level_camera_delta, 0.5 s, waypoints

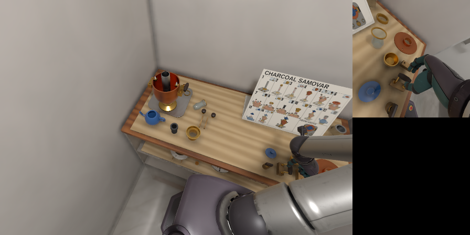R 546 759 188, -5 100 2, 94 6 -34, 36, tips 15 22 124, 24 72 125, 6 72 125, -10 40 66, -22 39 60. Base. Camera 858, 0 86 51, 100 0 0

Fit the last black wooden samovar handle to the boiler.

R499532500500501499501t500500500i500500500m500500500r500500500l501500499
